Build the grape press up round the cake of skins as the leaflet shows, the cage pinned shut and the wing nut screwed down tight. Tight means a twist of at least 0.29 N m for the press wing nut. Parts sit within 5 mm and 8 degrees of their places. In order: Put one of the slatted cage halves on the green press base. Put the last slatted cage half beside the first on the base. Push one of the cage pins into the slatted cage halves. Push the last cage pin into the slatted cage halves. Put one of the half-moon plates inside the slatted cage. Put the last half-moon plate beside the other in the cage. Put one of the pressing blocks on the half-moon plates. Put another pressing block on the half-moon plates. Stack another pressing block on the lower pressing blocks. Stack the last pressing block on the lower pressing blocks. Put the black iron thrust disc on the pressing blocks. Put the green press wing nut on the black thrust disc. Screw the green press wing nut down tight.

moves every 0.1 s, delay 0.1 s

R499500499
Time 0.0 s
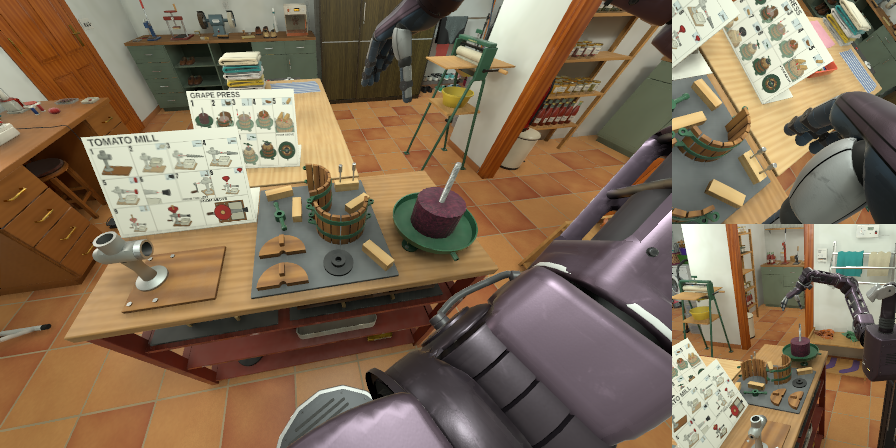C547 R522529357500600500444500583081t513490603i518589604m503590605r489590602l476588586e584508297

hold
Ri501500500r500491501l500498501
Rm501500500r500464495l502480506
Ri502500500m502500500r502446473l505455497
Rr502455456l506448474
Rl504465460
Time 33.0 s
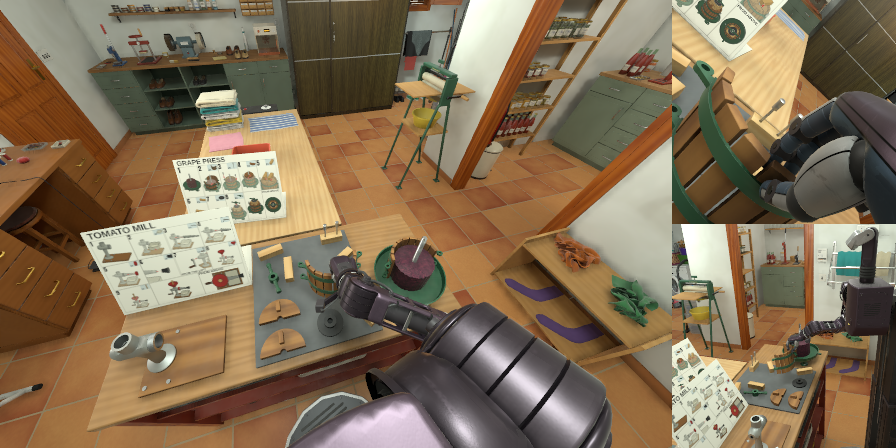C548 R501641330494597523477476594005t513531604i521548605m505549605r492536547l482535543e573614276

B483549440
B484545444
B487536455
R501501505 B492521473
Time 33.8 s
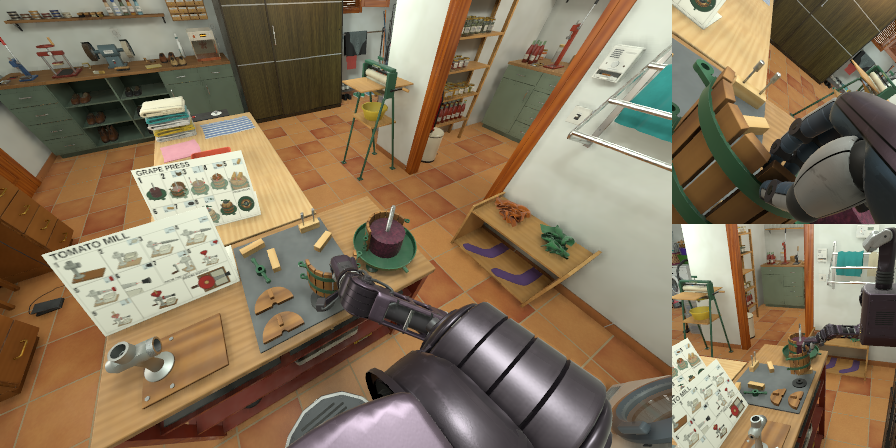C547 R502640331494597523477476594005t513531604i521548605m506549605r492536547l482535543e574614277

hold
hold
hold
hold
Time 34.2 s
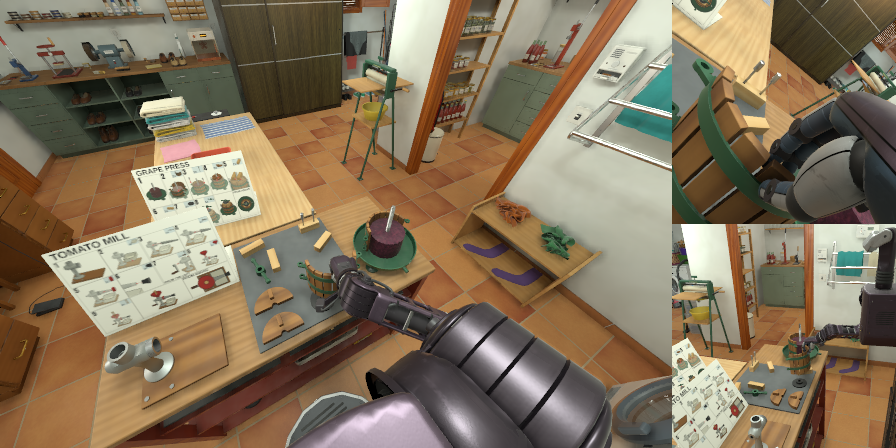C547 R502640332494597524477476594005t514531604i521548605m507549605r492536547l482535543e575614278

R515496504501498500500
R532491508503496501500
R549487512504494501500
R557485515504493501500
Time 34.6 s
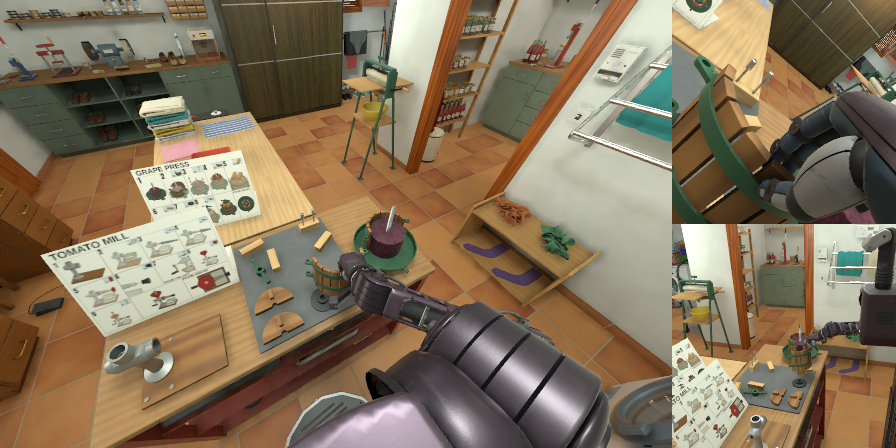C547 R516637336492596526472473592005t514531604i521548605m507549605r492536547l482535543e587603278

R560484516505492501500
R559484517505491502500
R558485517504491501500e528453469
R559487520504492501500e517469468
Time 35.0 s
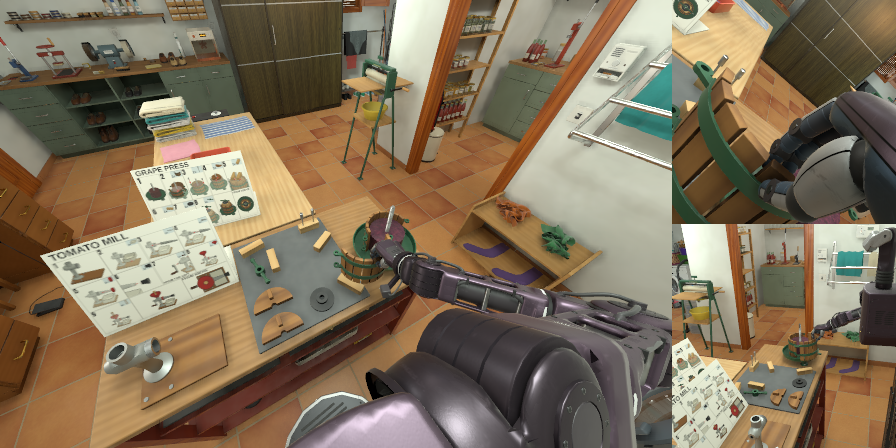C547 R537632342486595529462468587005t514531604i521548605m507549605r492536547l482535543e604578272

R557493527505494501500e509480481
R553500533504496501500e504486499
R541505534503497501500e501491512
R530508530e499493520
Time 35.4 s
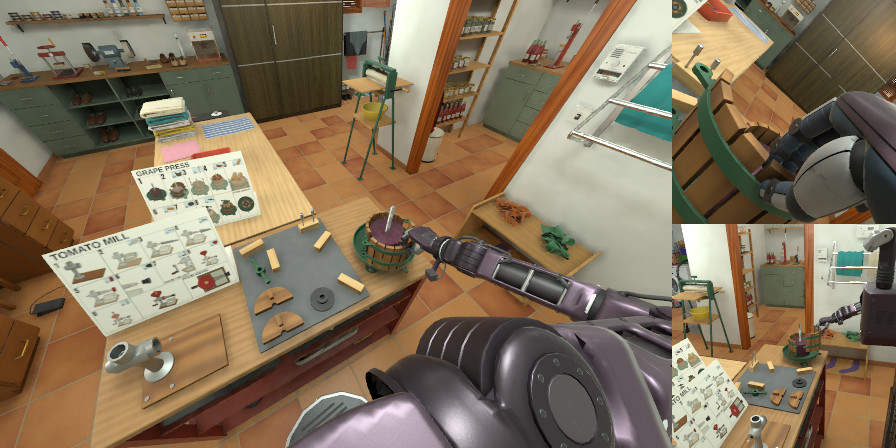C547 R559632355482593532456464582005t514531604i521548605m507549605r492536547l482535543e606571269

R522511525502499500500t503517494m498489494e497494524
R515516518
R508522511
R502525504
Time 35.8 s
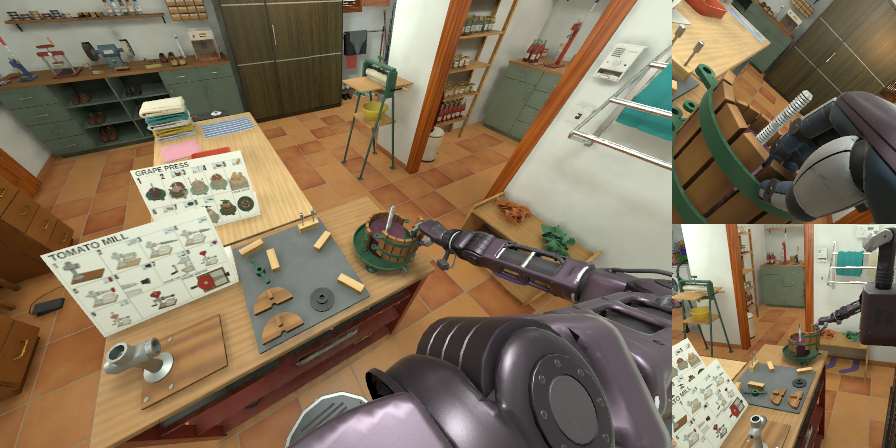C547 R565640362482593533456463582005t514531604i521549605m506548605r492536547l482535543e605570278

R499524501
R498515499
hold
hold
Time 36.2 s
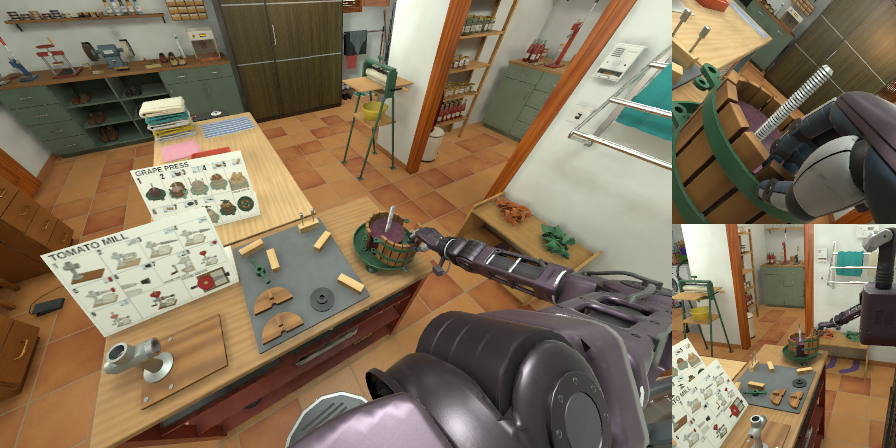C547 R565646362482593533456463582005t514531604i521548605m506548605r492536547l482535543e603575279

hold
hold
hold
R499498500
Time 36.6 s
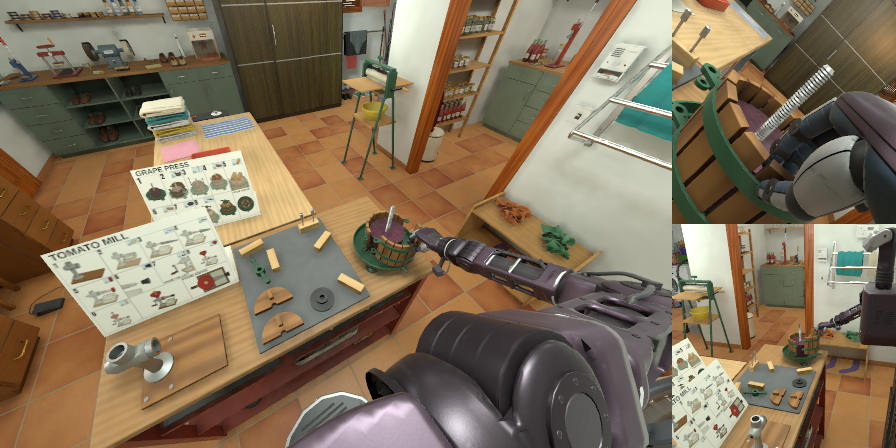C547 R565646362482593533456463582005t514531604i521548605m506548605r492536547l482535543e603575279

R499497500
hold
hold
hold
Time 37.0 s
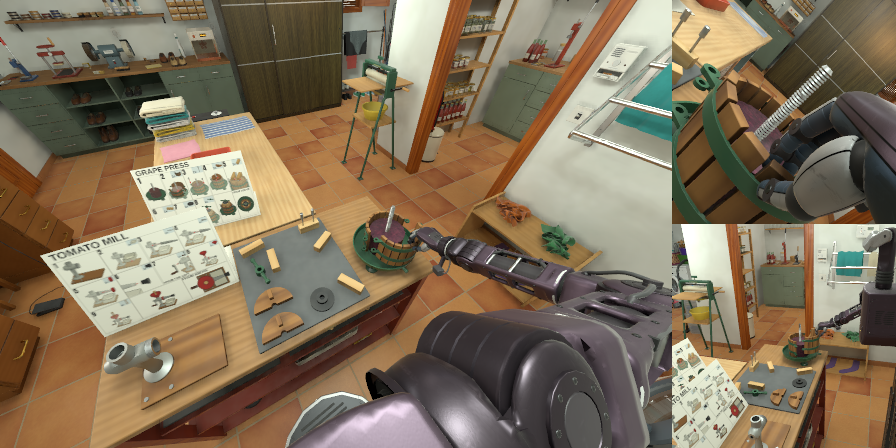C547 R565645362482593533456463582005t514531604i521548605m506548605r492536547l482535543e603575279

R493502505499499499500
R487505511498498498500
R487509513498498498500
R491512511
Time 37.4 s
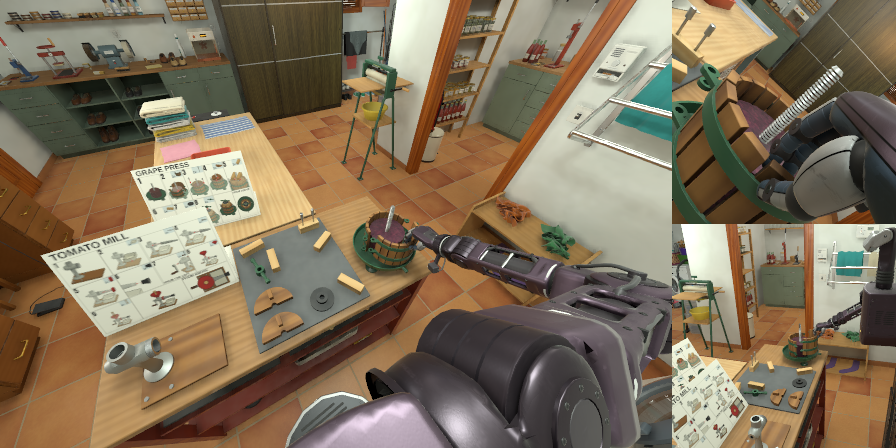C547 R561648366483594530453466582005t515531604i521548605m506548605r492536547l482535543e601576284

R494513508
R494510508500499500500
R494505508
R494501509
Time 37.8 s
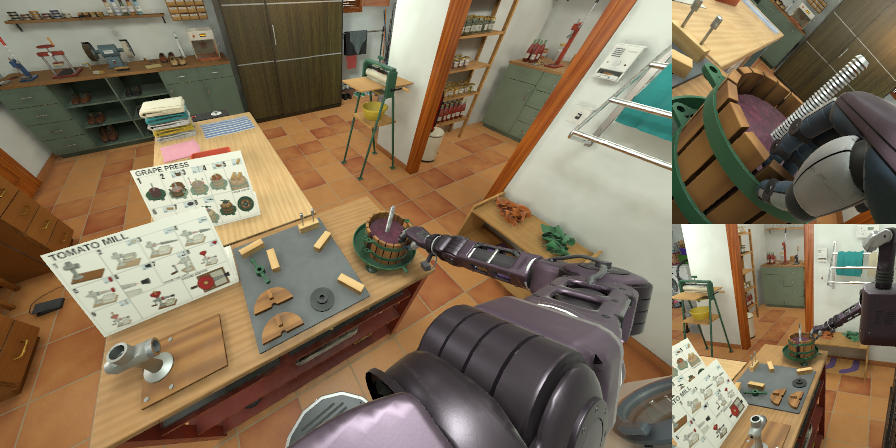C547 R559653370483594529452466581005t515531604i521549605m506548605r492536547l482535543e598578290

R493499509t501517493m498490494
R494498509
R496498505
R498498501m500491495
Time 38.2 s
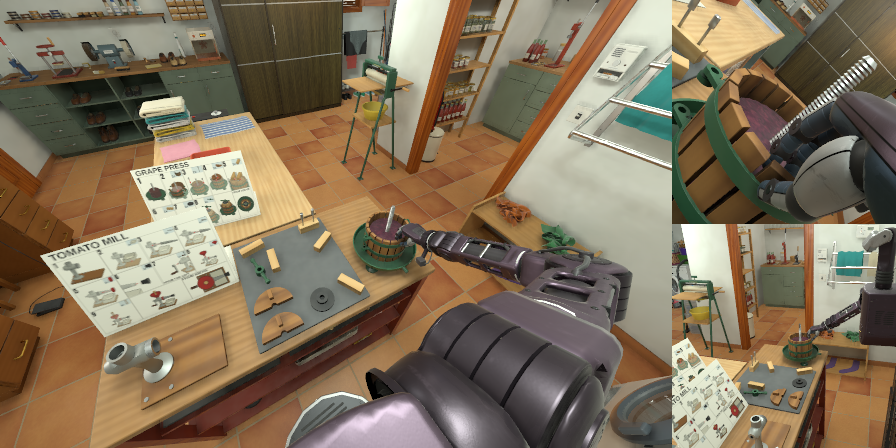C547 R557653373483594529452466581005t514531604i521549605m504548604r492536547l482535543e596579293

hold
hold
hold
R499500499501500499500
R499501499501499498500
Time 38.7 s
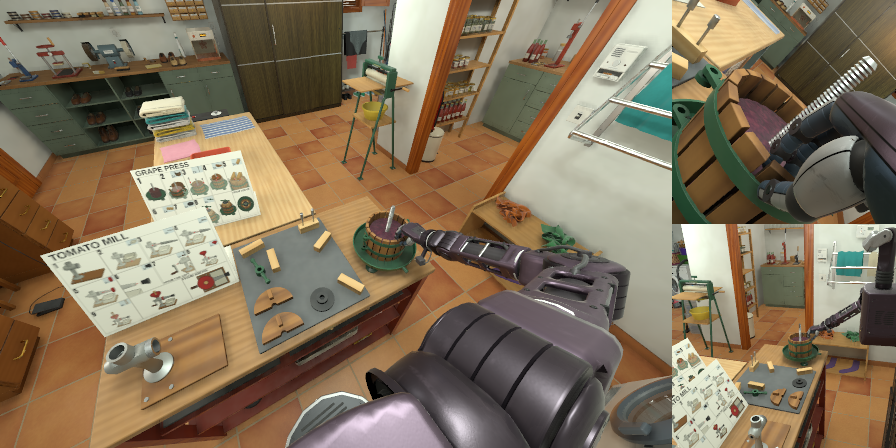C547 R557653373483594529452466581005t514531604i521548605m505548605r492536547l482535543e596579293

hold
R499499498
hold
Rt500517493
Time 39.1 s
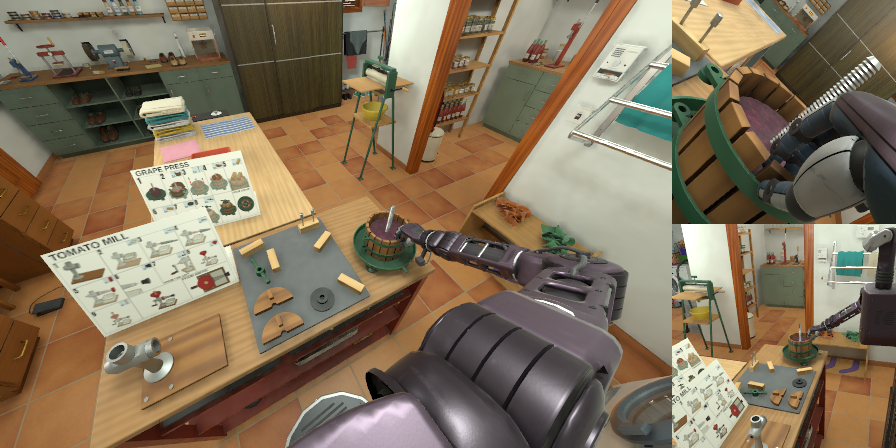C547 R557653373485594530451467581005t514531604i521549605m505548605r492536547l482535543e596579293

hold
R499500499t500509497i499495498m500496498
Rt501500500i500500501m500499500
Rt500498500i500502500m500502500
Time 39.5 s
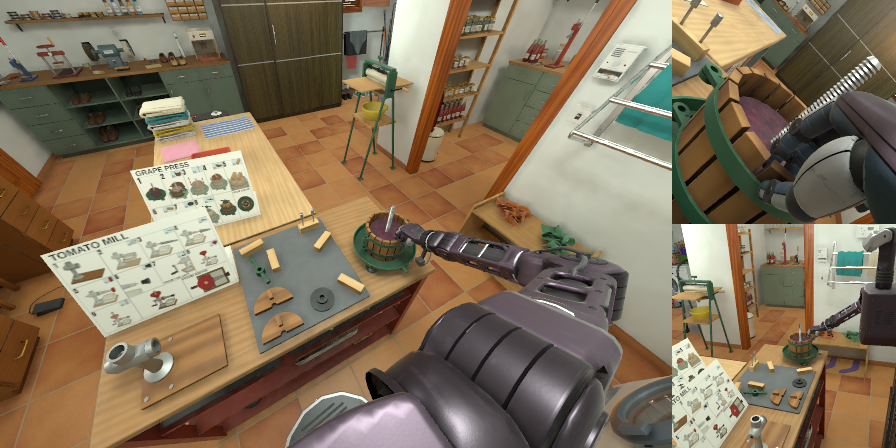C547 R558653373485594530451466581006t514530604i521549606m505549605r492536547l482535543e596579293

Rt500496500i500504500m500504500
Rt500492500i500507499m500507500r500500501l500500501
Rt499492500i499507499m500507500r500497503l501498504
Rt499495500i499504500m500504500r500499504l500499503
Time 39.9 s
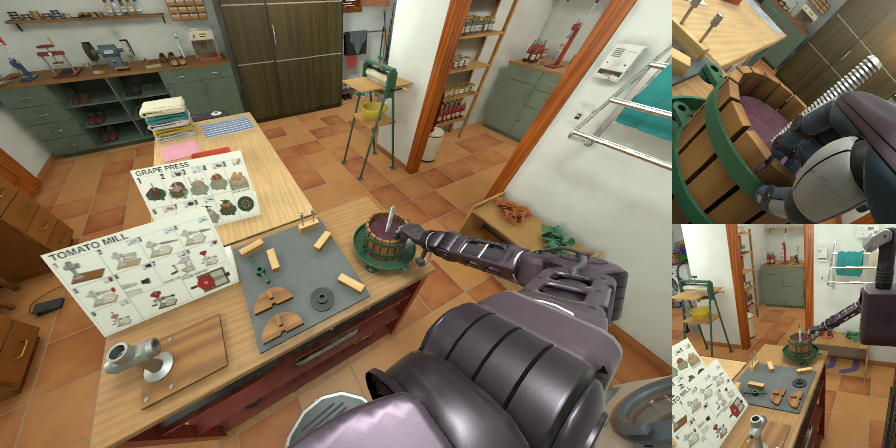C547 R558653373485594530451466581021t514522604i520556605m505556605r492535549l482534545e596579293

Rr500497504l501499505
Rr500500505
Rl501499503
Rl500499502
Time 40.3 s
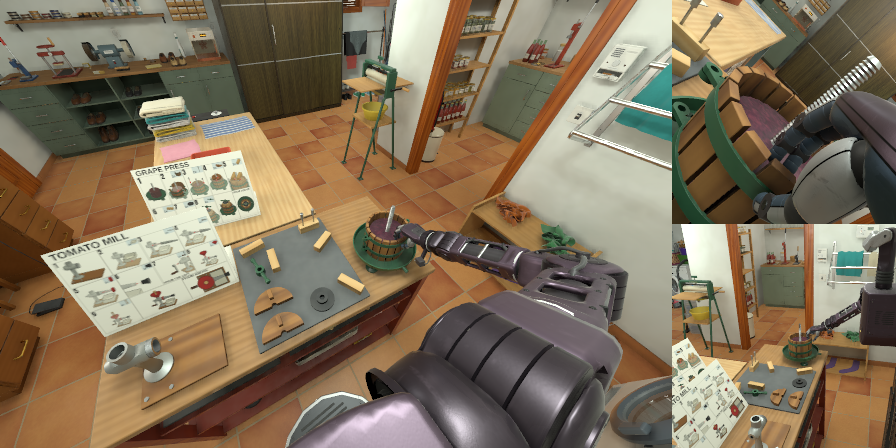C547 R558653373485594530451466581022t513522604i520557605m505556605r492534553l482533548e596579293

Rr500500502l500500501
Rl500500501
R498498499
R498489499
R499479499499500500500t500498500i500502500m500502500
R499471499
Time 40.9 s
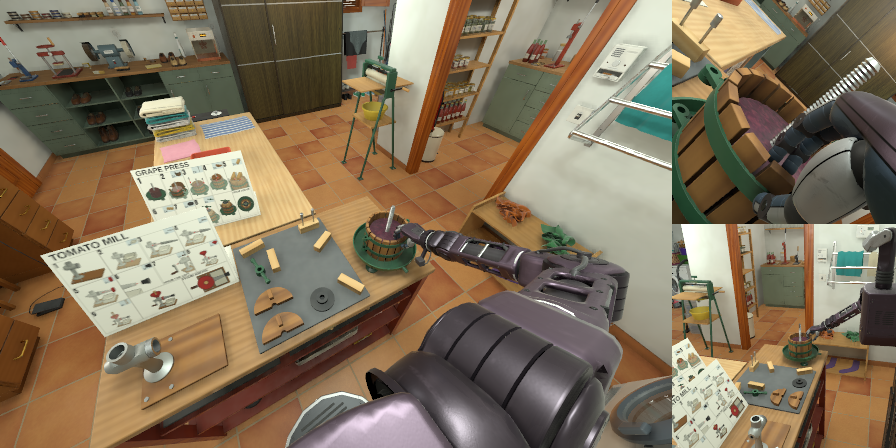C547 R557651373485594530451466581023t513522604i520557605m505556605r492534555l482533550e597577292

R499468499
R499460500
R498452500e510468495
R497451500e510479488
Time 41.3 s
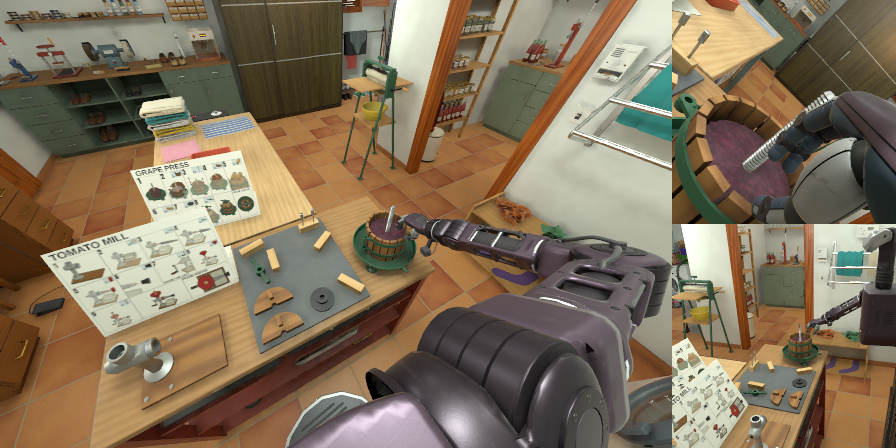C547 R558634373485594529451467581026t513520604i520559605m505558605r492534555l482533550e601566291

R498452500e509497481
R498458500e506507482
R498466499e503510486
R498479500e501508492
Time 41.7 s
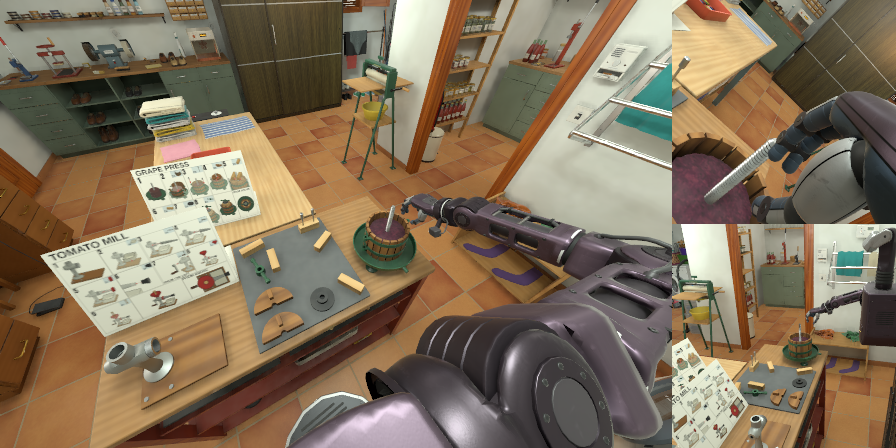C547 R558619373485594529451467581026t513520604i520559605m505558605r492534555l482533550e604567284

R498490500e500504497
hold
hold
hold
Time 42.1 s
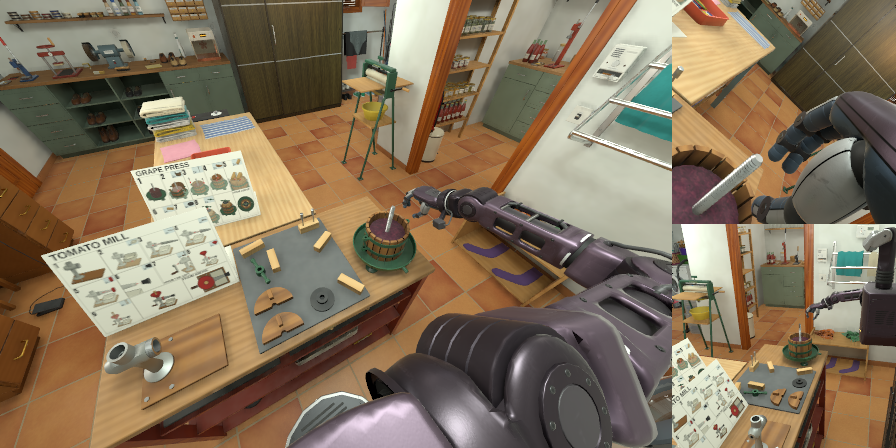C547 R558615373485594529451467581026t513520604i520559605m505558605r492534555l482533550e604568283

hold
hold
R498500500
R497501500
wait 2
